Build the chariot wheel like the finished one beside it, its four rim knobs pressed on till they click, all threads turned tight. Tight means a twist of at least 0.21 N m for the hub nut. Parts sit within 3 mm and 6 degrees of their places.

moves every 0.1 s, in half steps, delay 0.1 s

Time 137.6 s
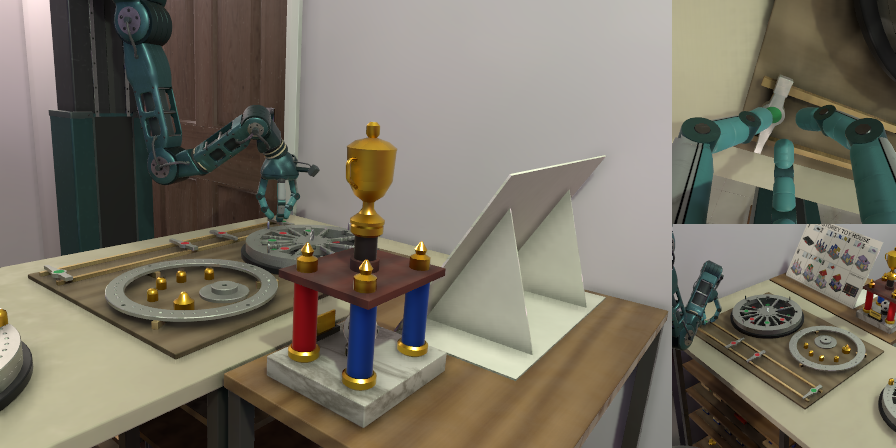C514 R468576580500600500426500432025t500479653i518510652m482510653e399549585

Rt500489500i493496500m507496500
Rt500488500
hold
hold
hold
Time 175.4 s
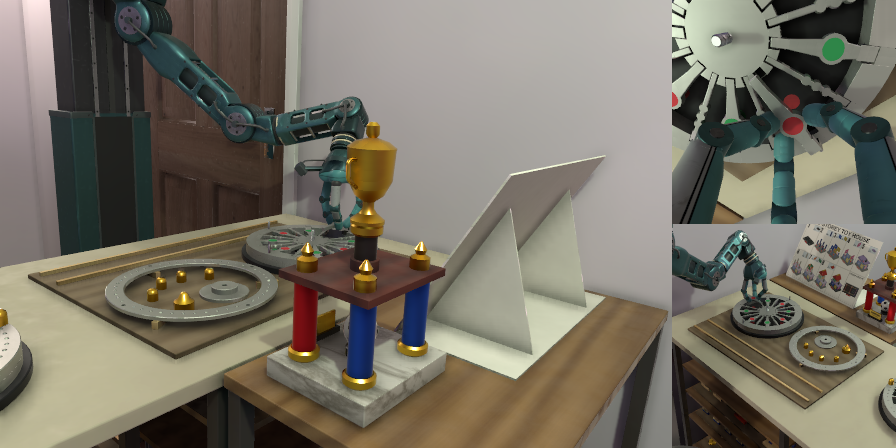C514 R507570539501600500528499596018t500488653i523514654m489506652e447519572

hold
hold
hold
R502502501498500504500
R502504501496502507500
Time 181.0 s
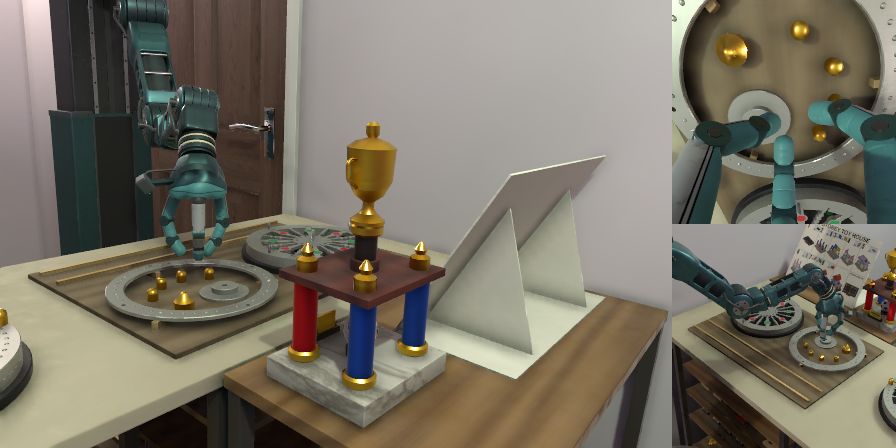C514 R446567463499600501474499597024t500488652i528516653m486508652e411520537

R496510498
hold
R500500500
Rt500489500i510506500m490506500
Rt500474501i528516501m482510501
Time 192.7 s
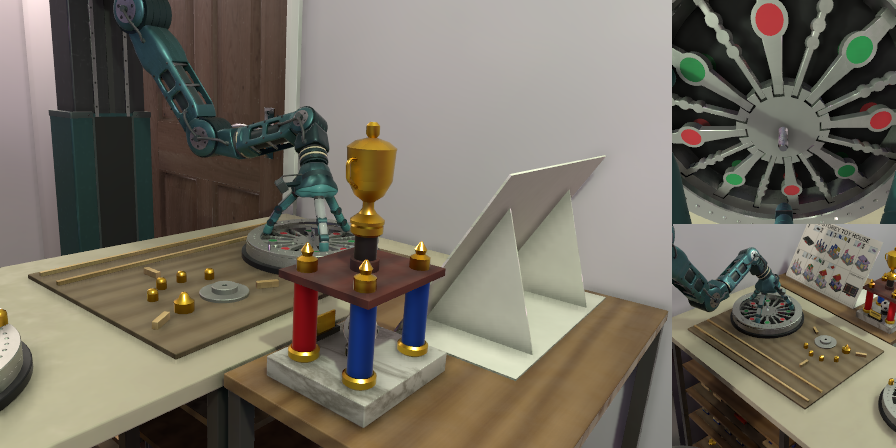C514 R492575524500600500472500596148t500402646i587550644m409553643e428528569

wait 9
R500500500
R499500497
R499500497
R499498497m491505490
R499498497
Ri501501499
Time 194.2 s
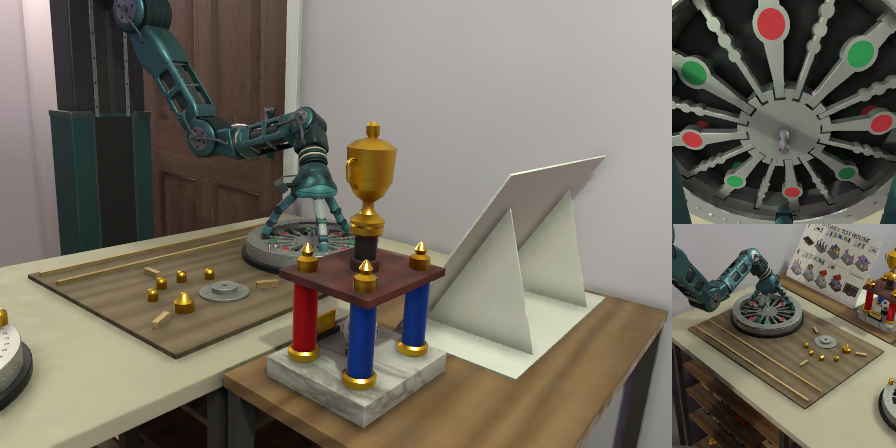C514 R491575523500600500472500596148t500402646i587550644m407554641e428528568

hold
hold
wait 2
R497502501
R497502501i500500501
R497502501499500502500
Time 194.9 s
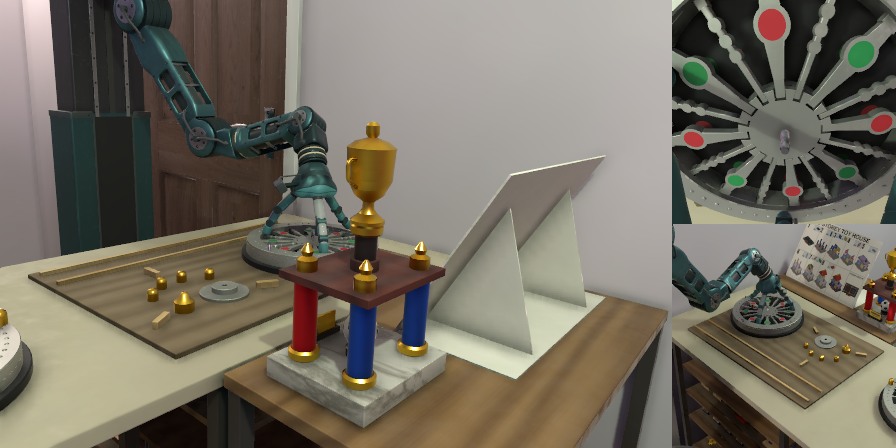C514 R491575523500600500472500596148t500402646i587550644m403556637e428528568

hold
Ri501501498
Ri502501497
R501498498i502501496
R503496499i502501498
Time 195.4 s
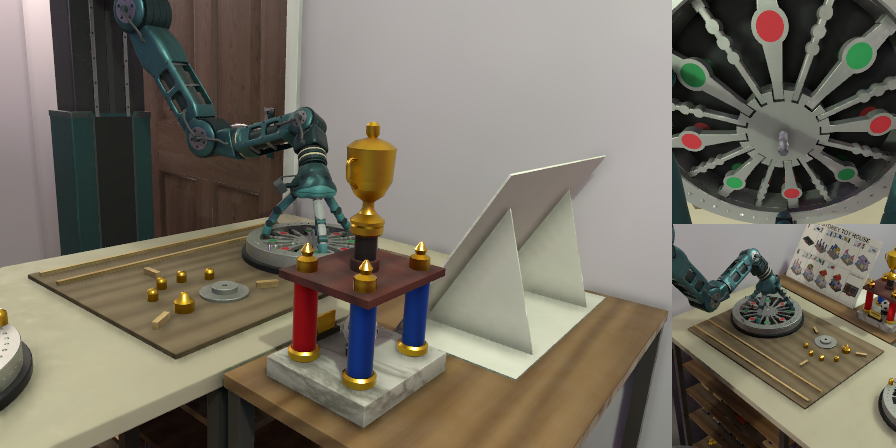C514 R491575523499600500472500596148t500402646i587550644m403556637e428528568

R503484499
R502468501i500500501
R500454500
R500448500
R500458500
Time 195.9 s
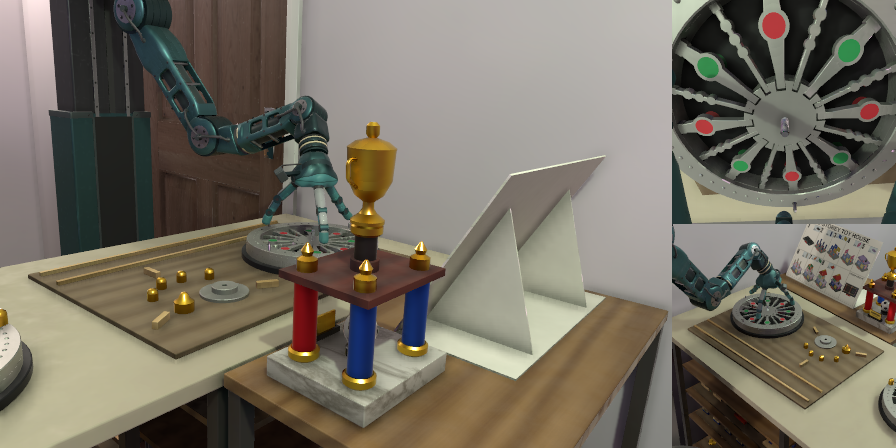C514 R491569523500600500472500596148t500402646i588551643m403556637e429527568

R500478500
hold
hold
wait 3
R502500501
hold
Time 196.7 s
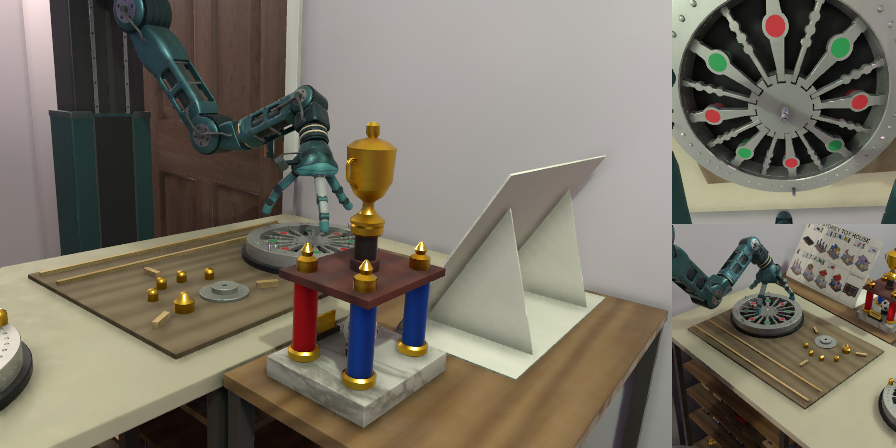C514 R491563523500600500472500596148t500402646i588551643m403556637e430526567

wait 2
Rt500497498i488493507m498501497
Rt500510505i480489509m510494508
Ri469482512m511494509
Rt500524510i469482508m520488514
Rt500546512i469482504m530482515
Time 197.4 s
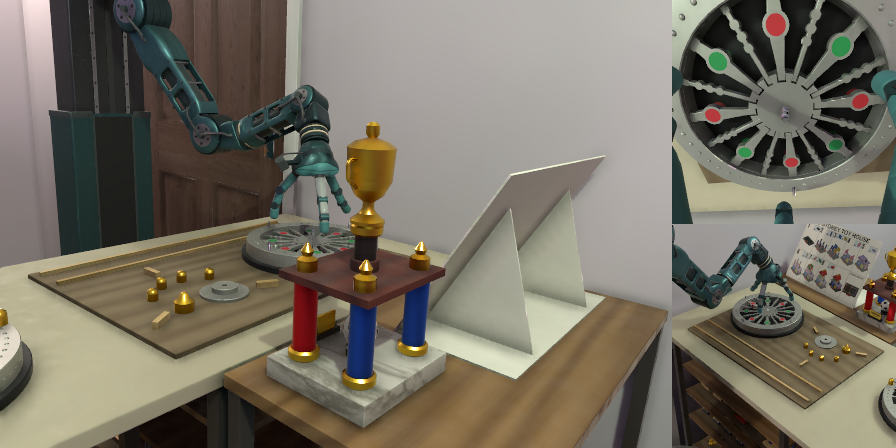C514 R492563523500600500472500596148t500409649i569540653m413550646e430526567

Rt500543509i469482499m531482512
Rt500532503i470483496
Rt500518499i479488496
Rt500513496
Rt500514494
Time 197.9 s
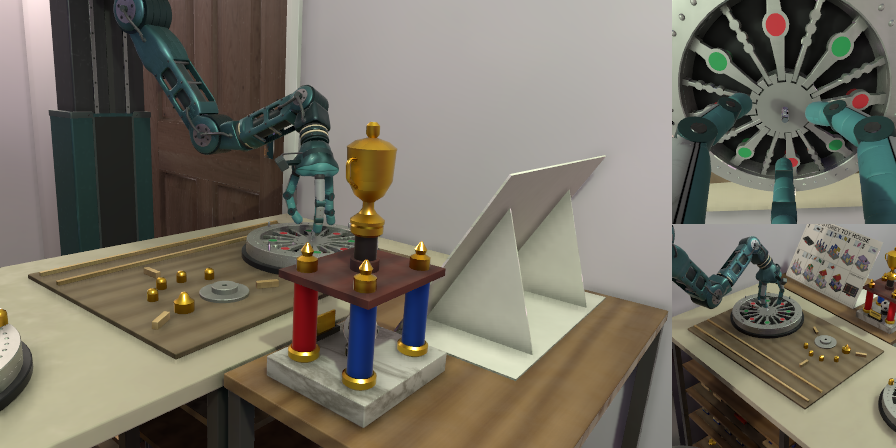C514 R492564523500600500472500596063t500461660i523513654m454527663e430526567

Rt500513493
hold
R501496498t500508498i496498500m514492498
R499478497t500500499i501500500m525485490
R492462494m523487489
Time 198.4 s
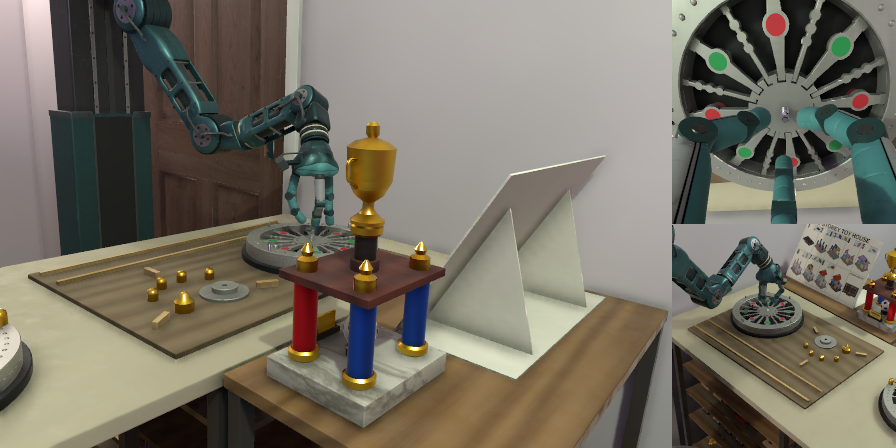C514 R492563523500600500472500596044t500479652i518511653m457525664e430526567

R466464474500504500500t500497500i502501500
R440478450500506500500
R418490432500508500500
R409496423500508500500
R404500420502508501500
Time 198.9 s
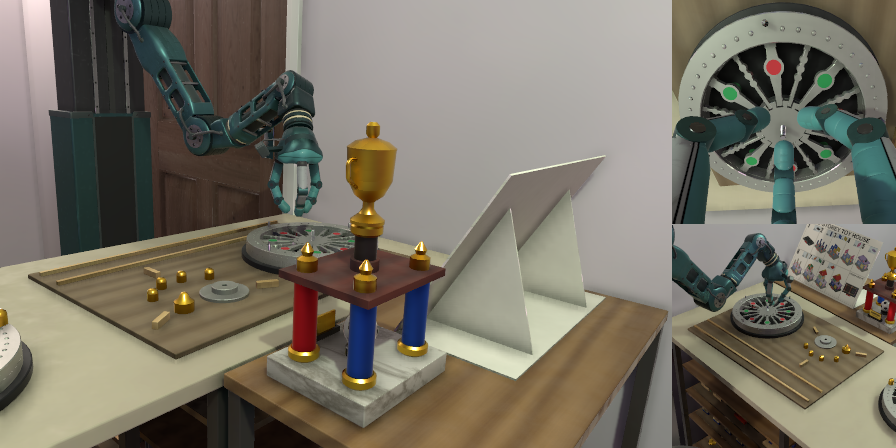C514 R483557516500600500475500597029t500477652i519511653m481511653e426527563

R405500421500508500500
R404500423500510500500
R404502423499510502500
R407510422499508502500
R410522426500508500500
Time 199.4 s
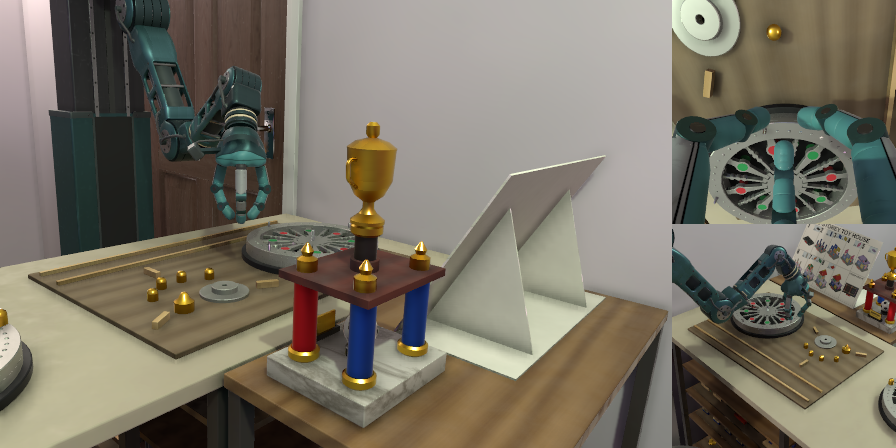C514 R456556493500600500484500599029t500477652i519511653m480511653e414530554

R420538433500508500500
R432550443499506502500
R452558462499504502500
R471558477
R488552489498502499500
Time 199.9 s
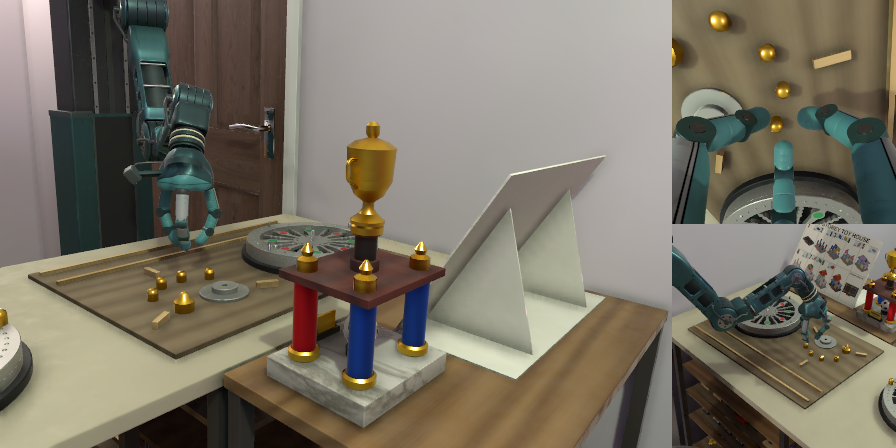C514 R437567477500600501490499599029t500477652i519511653m480511653e405531549

R497538496
R500520500
hold
R499500502
hold
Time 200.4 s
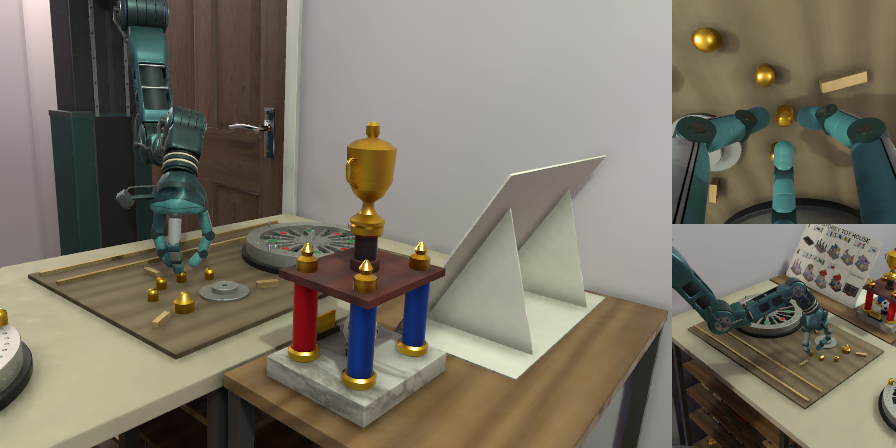C514 R435575476500600500490500600029t500477652i519511653m480511653e404532550

R500502500
R500506500
R502510501
R501516503
R500518500
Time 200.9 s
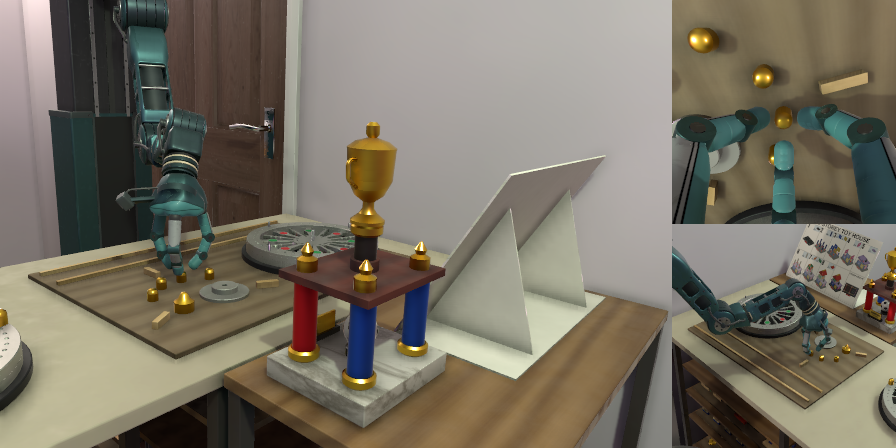C514 R435576476500600500490500600029t500477652i519511653m480511653e403532551

R500516500
R500510500
R500506500
hold
hold
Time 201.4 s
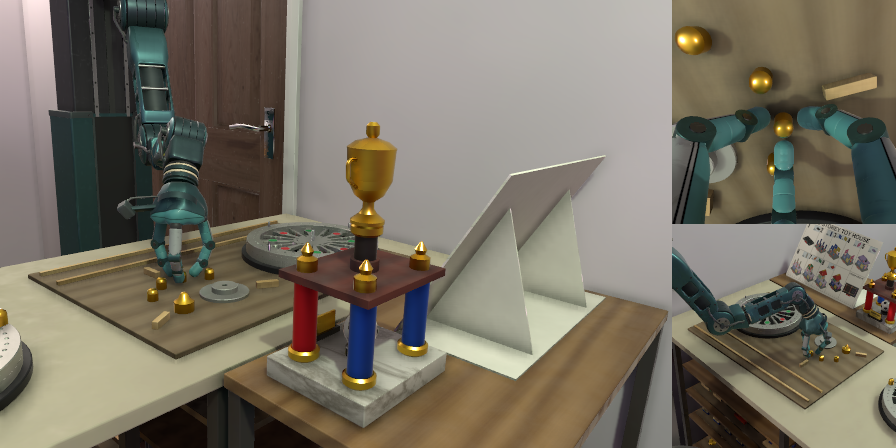C514 R435580476500600500490500600029t500477652i519511653m480511653e403532552

hold
Rt500505500i495497500m505497500
hold
Rt500505500i495497500m505497500
Rt500505500i495497499m506497499
Rt500505500i495497499m505497499
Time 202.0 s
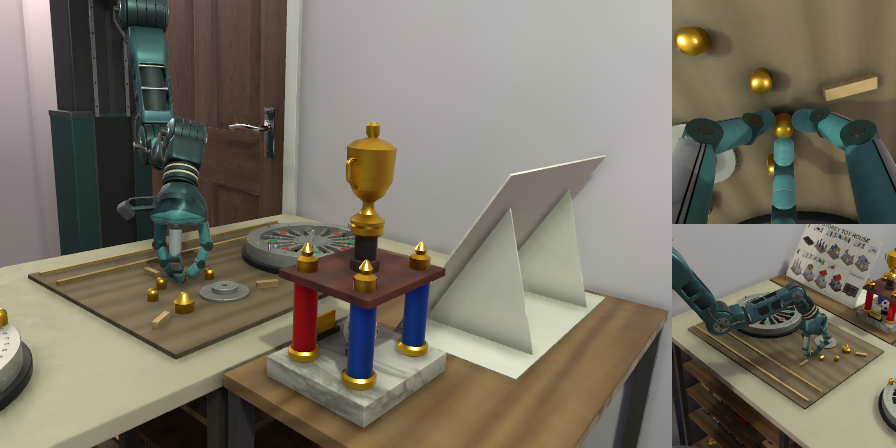C514 R435580476500600500490500600019t500482652i515509653m485509653e403532552

Rt500501500i499499500m502499500
Rt500504498i494497497m506496497
R500500500t500508495i489494493m512493493
Rt500511494i486492491m515491491
hold
R500488500i487493493m513492492
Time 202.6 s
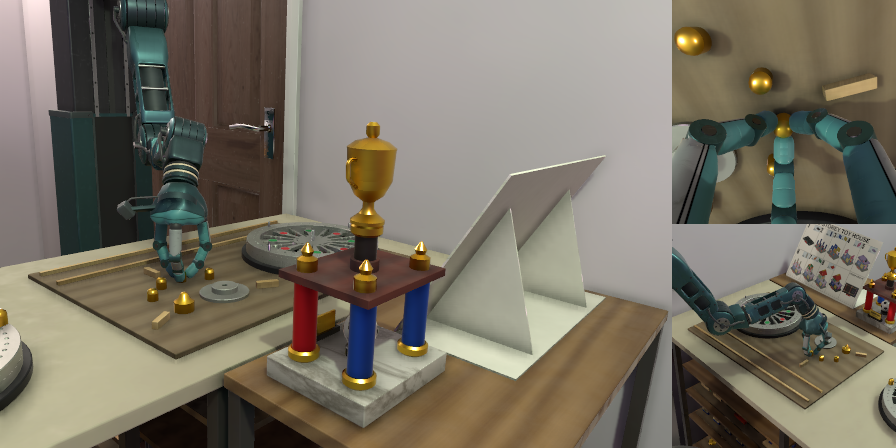C514 R435580476500600500490500600013t500485652i512507652m487507653e403532552

R503470504
R508450515
R517438538
R528438561
R538446584
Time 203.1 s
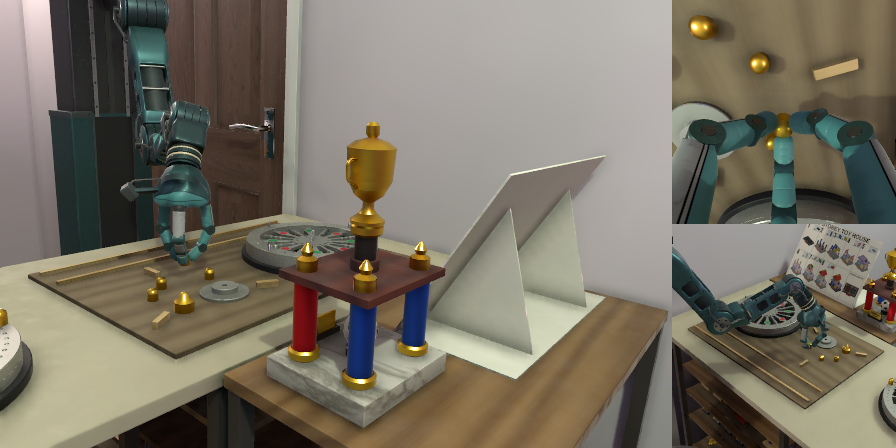C514 R437571480500600500490500600013t500485652i512507652m488507652e404533552

R545462601
R549478607
R550492610
R551498608
R551500608
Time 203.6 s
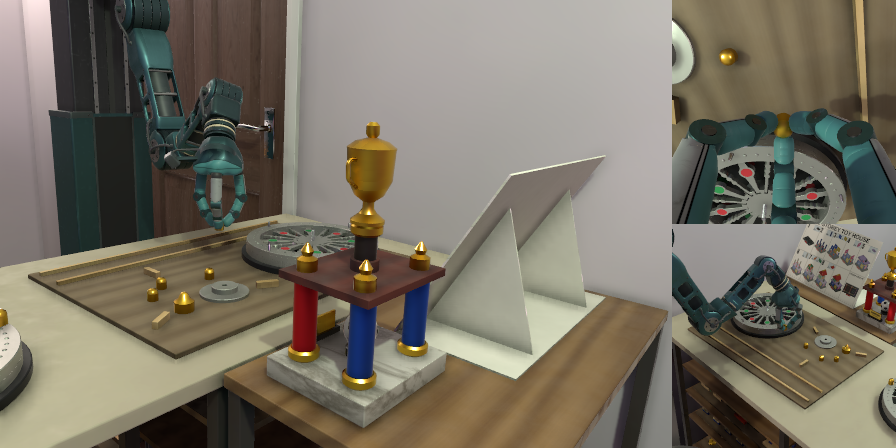C514 R447562502500600499490501600013t500485652i512507652m488507652e407537564

R551500608
R548502605
R544500596
R536504583
R532506570
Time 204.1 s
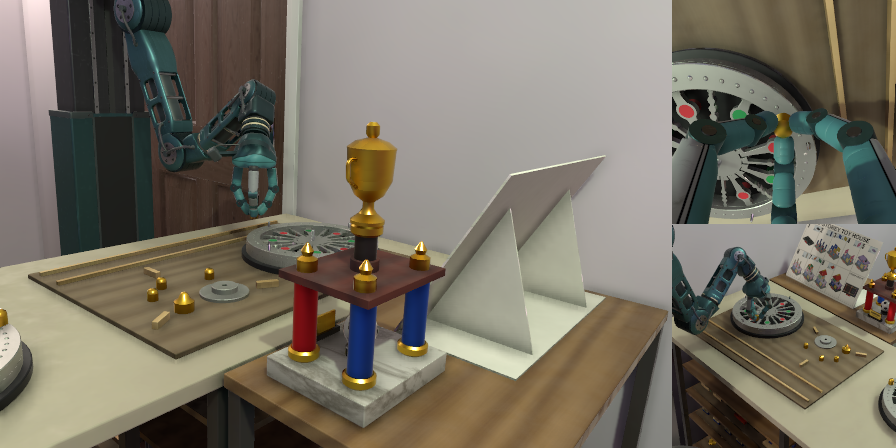C514 R461562532500600499490501600013t500485652i512507652m488507652e409539576

R524514550
R514520530
R506520514
hold
R500504500
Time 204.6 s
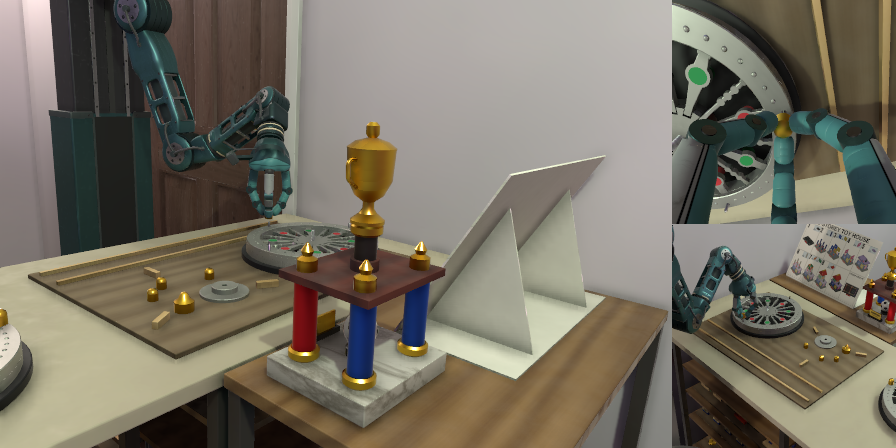C514 R466565544500600500491500600013t500485652i512507652m488507652e410539580

hold
hold
R498502499t500521488i475485482m526484481
R497504501t500534474i461477461m540476459
R497508501t500541464i455473445m546473443
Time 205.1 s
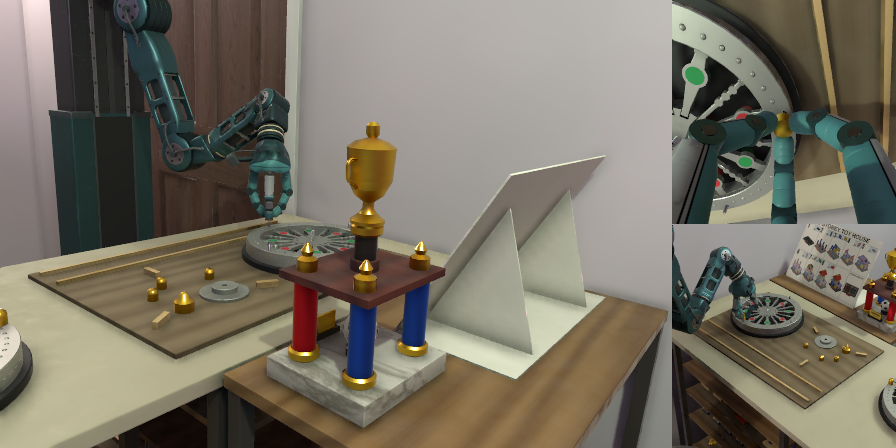C514 R466566544500600500490500600012t500485652i512507652m488507652e409539580

R500510500
R500516500
R498520499t500540466
R498520499
R498518499
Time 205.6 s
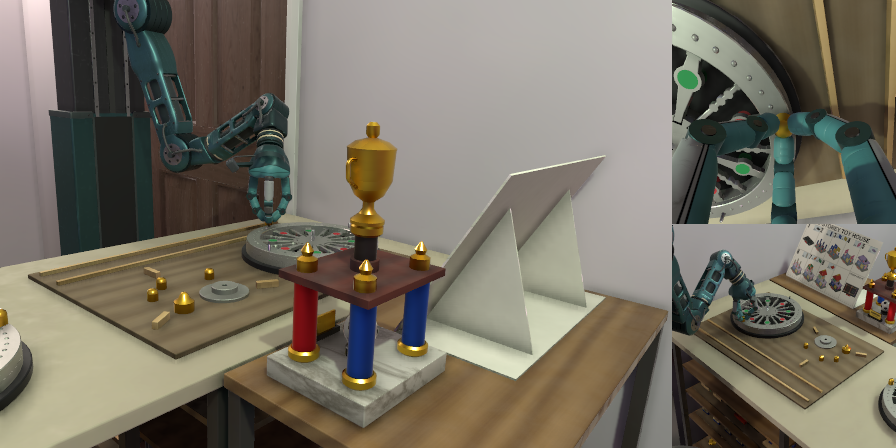C514 R466569544500600500490500600009t500487650i511506651m489506651e408540581

R498524499
R498528499
hold
hold
R498518499
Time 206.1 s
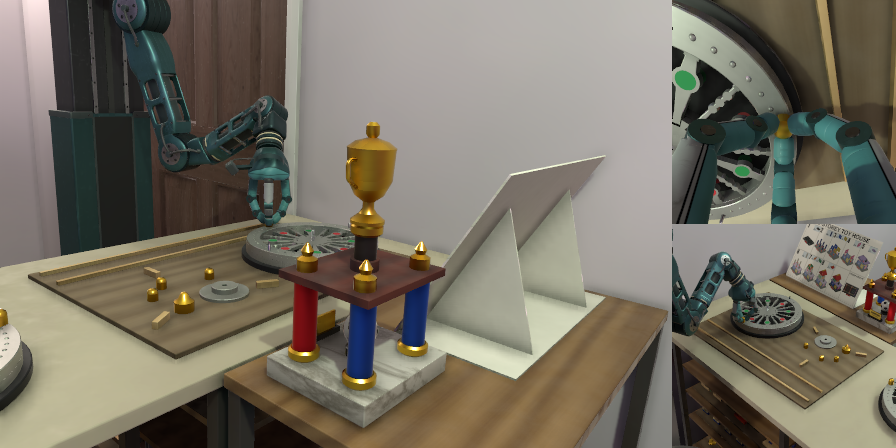C514 R466570544501600499490501600010t500486650i511506651m489506651e407540581

R498510499
R498502499
R498496499
R498494499
hold
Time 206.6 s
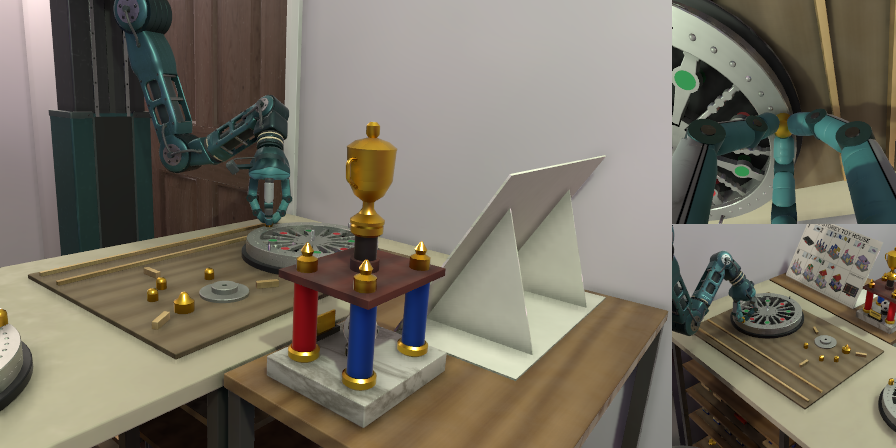C514 R466570544500600500490500600009t500486650i511506651m489506651e408540581

hold
R497498501
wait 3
R498498499t500527483i467481472m533481471
R498496499t500505498i493496497m507496497
R498494499t500499500i501500500m499500500
Rt500499499
Rt500499499i501501499m500500499
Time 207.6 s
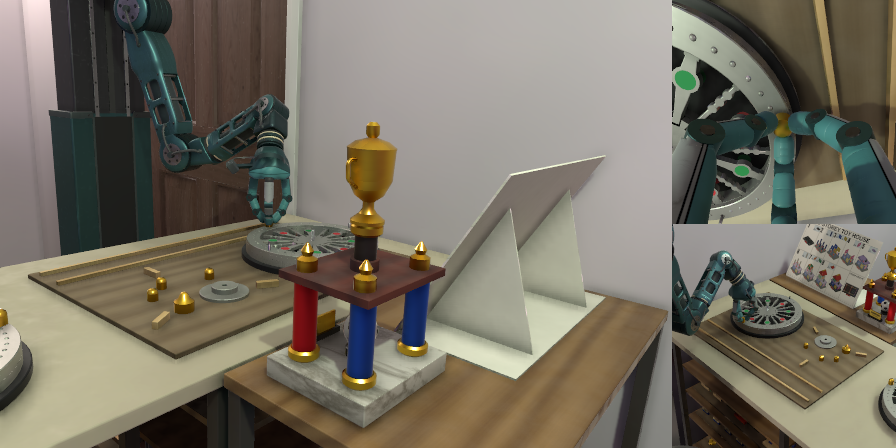C514 R466570544500600500490500600012t500485651i511507652m488507652e408540581

R498498499t500498499i501501499m500500499
Rt500497500i503502500m498501499
Rt500498500i502501500
Rt500501500
Rt500500501i502501500m497502500
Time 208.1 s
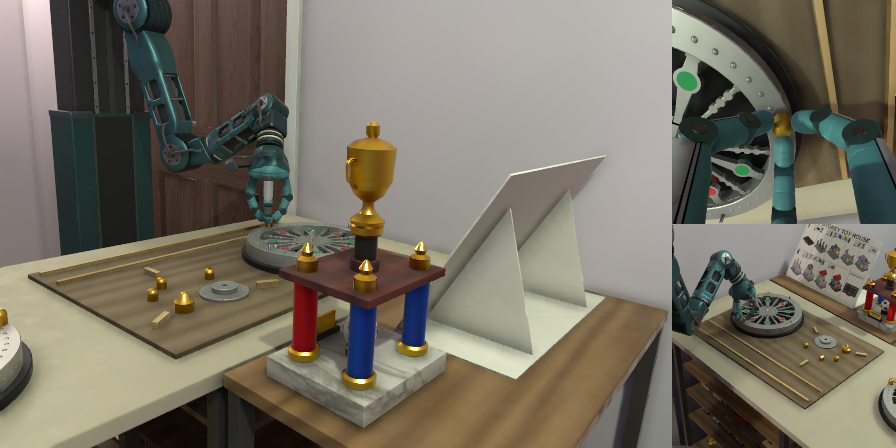C514 R466569544500600500490500600019t500481650i515508651m484509651e408540581

R500494500t500498501i503502501m497502501
R499476497t500497501i504502501
R495464484t500497501m498501501
R483468453
R469482424
R460492402
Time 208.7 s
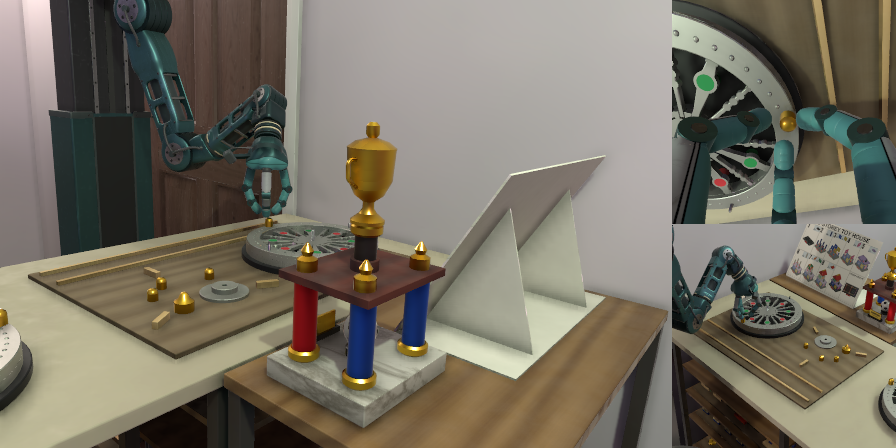C514 R465564542500600500490500600026t500479652i518511652m481511652e410539579

R458498392
R456500388
R457500389
R457500389
R456500391
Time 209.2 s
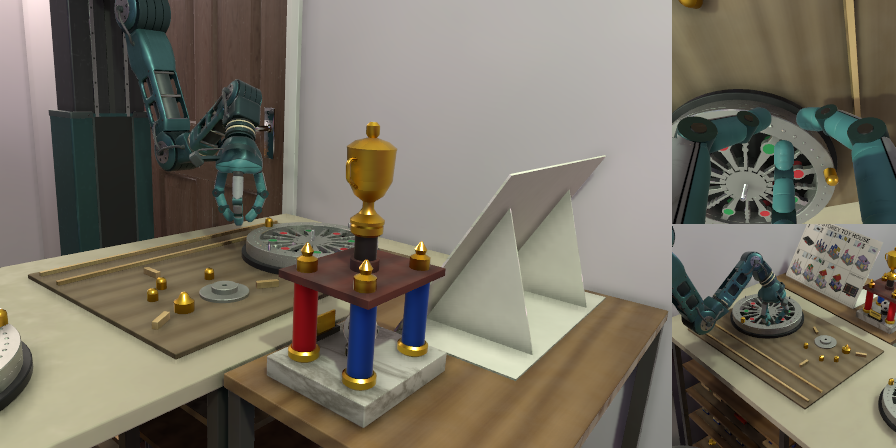C514 R453563512500600501490499600027t500478652i519511652m481511652e408537567

R455498390
R456498391
R457500389
R457500389
R456500391
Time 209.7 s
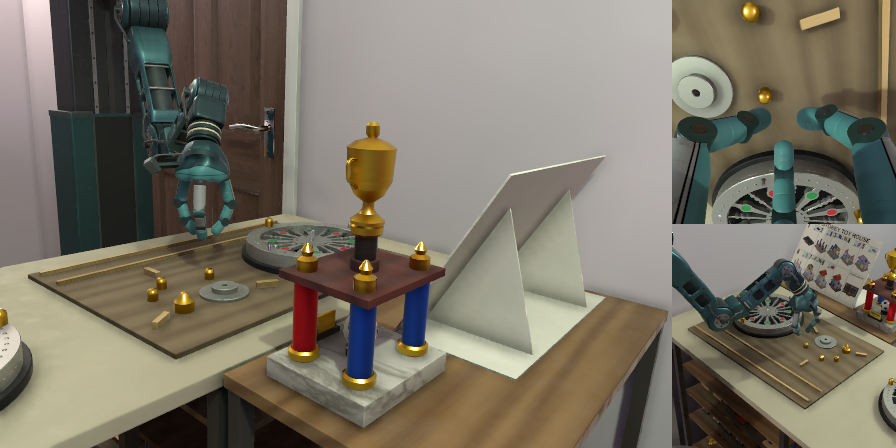C514 R442563484500600501490499600027t500478652i519511652m481511652e408531552

R457506393
R463518405
R470532422
R479544444
R488546467
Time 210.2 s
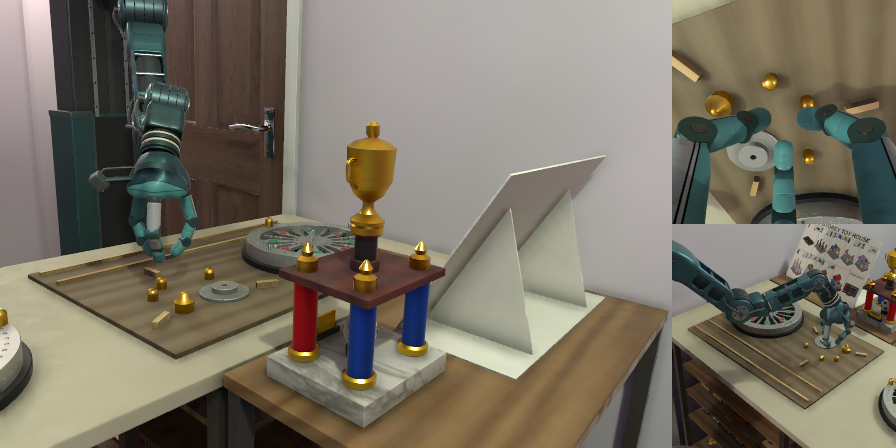C514 R431566458500600501490499600027t500478652i519511652m481511652e405520535

R496542487
R501532498
R501518503
hold
hold
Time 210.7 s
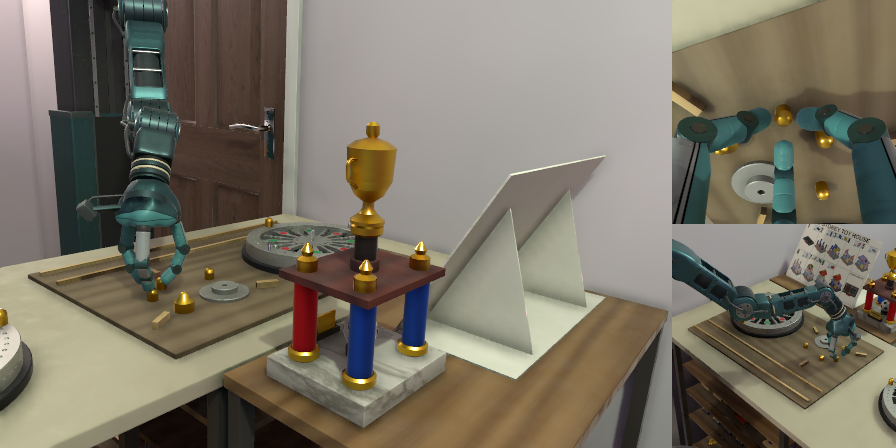C514 R430575453500600500490500600027t500478652i519511652m481511652e405518532

R500504500
R500510500
R500516500
R500518500
R500516500
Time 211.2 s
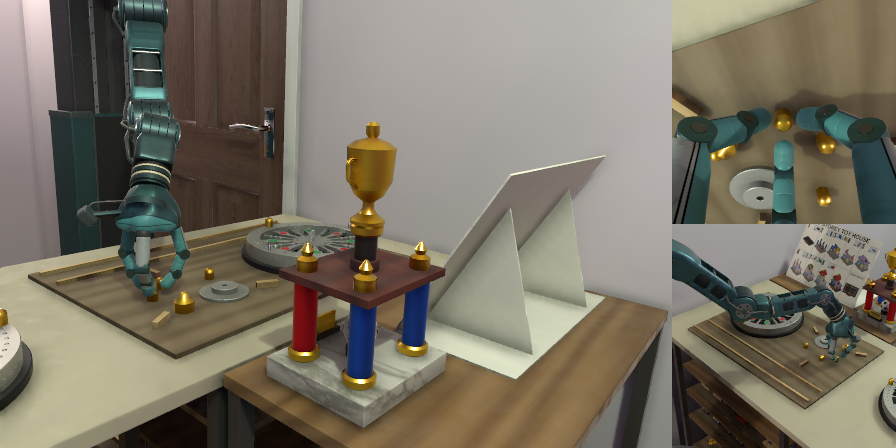C514 R430578453500600500490500600027t500478652i519511652m481511652e405519533

R500512500
hold
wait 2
Rt500504500i497498500m504497500
hold
Rt500504500i497498500m505497500
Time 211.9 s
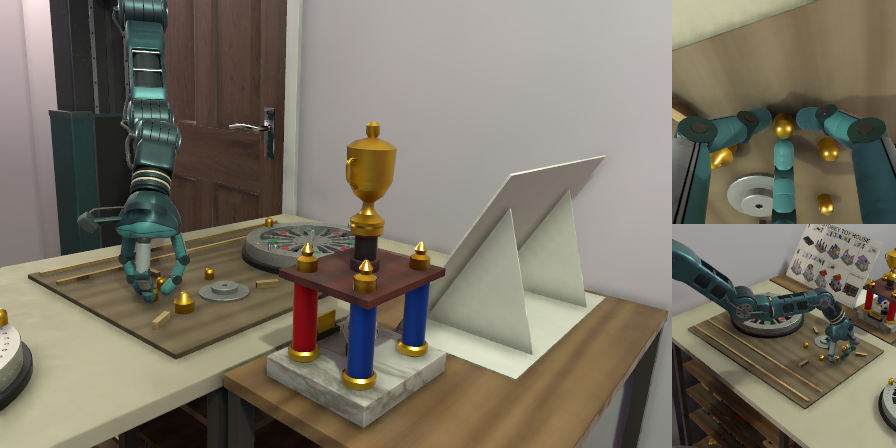C514 R430580453500600500490500600026t500479652i518511652m482511653e405519533

Rt500504500i496498500m505497500
Rt500504500m505497500
Rt500504500i496498500m505497499
Rt500501500i499499500m502499499
Rt500505498i494497497m507496496
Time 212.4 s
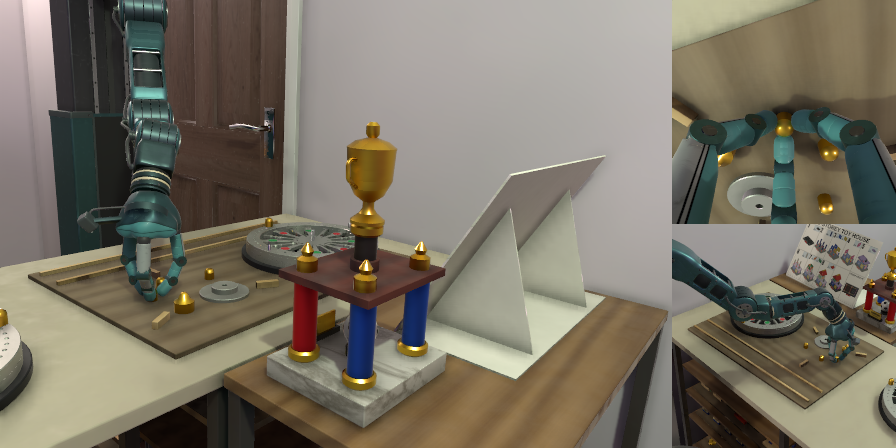C514 R430580453500600500490500600015t500484653i514508653m487507653e405519533

Rt500509495i489494493m512493492
Rt500511494i487492492m515492491
R502490501t500507497i492495496m510494495
R503472504t500507497m509495495
R513450513
